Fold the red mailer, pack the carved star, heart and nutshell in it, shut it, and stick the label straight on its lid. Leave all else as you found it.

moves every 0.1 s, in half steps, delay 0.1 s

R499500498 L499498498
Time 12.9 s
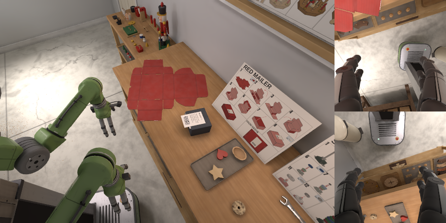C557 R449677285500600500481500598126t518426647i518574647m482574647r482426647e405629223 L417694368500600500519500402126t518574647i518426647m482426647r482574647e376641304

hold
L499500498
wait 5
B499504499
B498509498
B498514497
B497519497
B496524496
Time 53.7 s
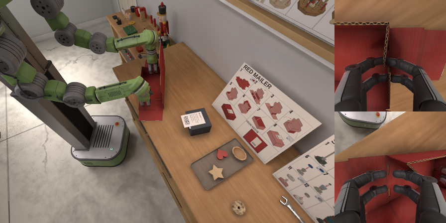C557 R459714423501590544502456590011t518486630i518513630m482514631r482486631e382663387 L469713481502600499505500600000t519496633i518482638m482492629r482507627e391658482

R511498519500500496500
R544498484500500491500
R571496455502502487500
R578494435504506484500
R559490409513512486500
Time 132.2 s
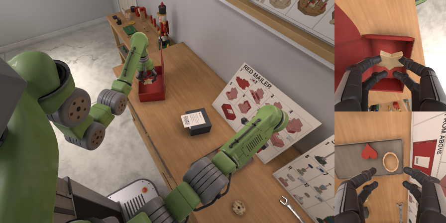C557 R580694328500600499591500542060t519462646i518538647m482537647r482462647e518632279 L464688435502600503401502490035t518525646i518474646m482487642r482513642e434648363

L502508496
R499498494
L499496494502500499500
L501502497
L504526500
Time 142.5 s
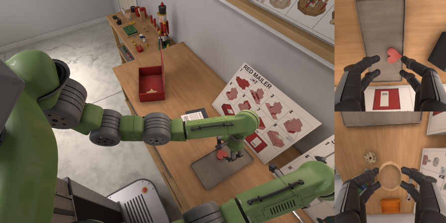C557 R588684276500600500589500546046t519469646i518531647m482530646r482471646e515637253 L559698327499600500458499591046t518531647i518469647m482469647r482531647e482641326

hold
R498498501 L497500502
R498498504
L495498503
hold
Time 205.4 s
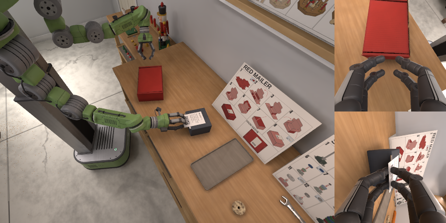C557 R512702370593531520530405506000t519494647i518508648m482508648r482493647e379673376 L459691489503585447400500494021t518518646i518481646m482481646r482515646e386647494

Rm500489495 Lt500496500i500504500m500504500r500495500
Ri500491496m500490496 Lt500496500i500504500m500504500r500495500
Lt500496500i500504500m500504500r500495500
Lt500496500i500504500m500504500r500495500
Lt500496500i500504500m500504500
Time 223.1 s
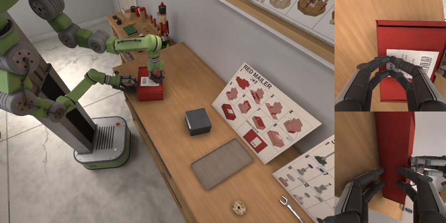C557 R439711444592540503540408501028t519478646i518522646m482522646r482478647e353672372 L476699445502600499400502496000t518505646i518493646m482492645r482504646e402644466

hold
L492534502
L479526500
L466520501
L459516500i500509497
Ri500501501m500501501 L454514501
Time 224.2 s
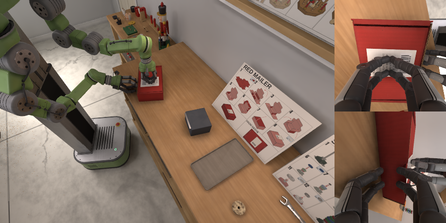C557 R439711444591540503540409501028t519478646i518521646m482521646r482478647e353672371 L464699444501600500400501496000t518504646i518493646m482491646r482503646e390648467

R500502500i500502501 L459510500
L459510500
Ri500502501m500502501 L462510498
L475510500
hold
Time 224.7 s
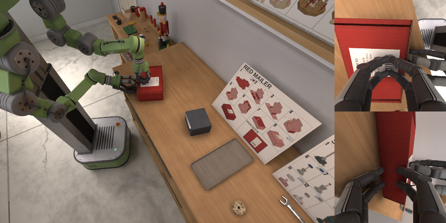C557 R439711443591540504540409501028t519478646i518522647m482522647r482478647e353672371 L454699444501600500400501496000t518504646i518493646m482491646r482503646e381649469

L496508500
hold
R497500499t500497500i500505501m500505500r500497500 L496504500t500495498m500509497r500493497
R478500498t500492500i500511501m500512500r500492500 L497482502t500502500i500501499m500502499r500501499
R461492492499500503500t500493500i500512500m500510500r500492500 L498456508500500500500t500515501i500488501m500489501r500515501
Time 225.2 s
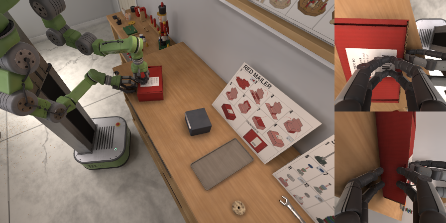C557 R439711443591540503540409501029t519477646i518523647m482523647r482478647e353672371 L453699444501600500400501496000t518504646i518493646m482492646r482503646e381649469

R463466471500500512500i500505499m500504499 L499440539493502495500t500524500i500479500m500480500r500525500
R473440449500500521500i500500499 L498440577486502492500t500521500i500479501m500480501r500523501e480502534
R481422435499500526500m500499500e468468447 L500440601482502489500e483512542
R484414428497502527500 L503440614481502488500i500494500r500506500e485508543
R486412427499502526500i500499500e479470480 L502440616481502488500e494502542
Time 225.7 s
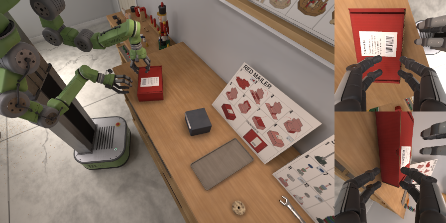C557 R431700433585553504553415502045t519470646i518531647m482531646r482470647e348667360 L453685458506599491400506497041t518529647i518472647m482472647r482528647e377647475

R488418431499502526500e479490491 L502444612481502488500e499492539
R491434443498500522500 L501454591485500490500e505492534
R492450458500500516500 L502464568492500493500
R494474478 L502480536495500496500
R498490492499500503500 L499494510
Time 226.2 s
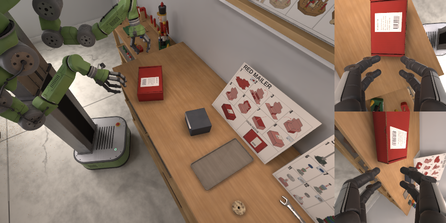C557 R427682417572570504570428503044t519470646i518530647m482531647r482470647e338661356 L454671484516596475401516496044t518530647i518470647m482471647r482530647e377646485

hold
R499500498
hold
hold
R496498500
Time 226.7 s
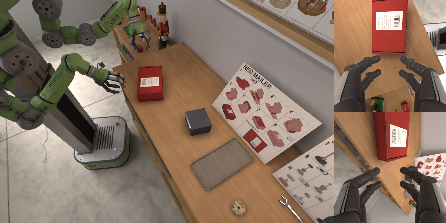C557 R427680416571571503571429503044t519470646i518530647m482531647r482470647e338660357 L455671485517595475401516496044t518530647i518470647m482470647r482530647e377646486

R493498499
R495498499
hold
hold
hold
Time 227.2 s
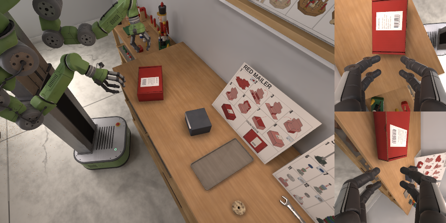C557 R427680416571571503571429503044t519470646i518530647m482531647r482470647e338660356 L455671485517595475401516496044t518530647i518470647m482470647r482530647e377646486

hold
hold
hold
hold
hold
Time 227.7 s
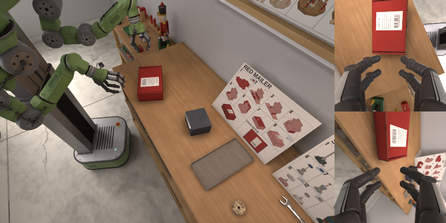C557 R427680416571571503571429503044t519470646i518530647m482531647r482470647e338660356 L455671485517595475401516496044t518530647i518470647m482470647r482530647e377646486

done
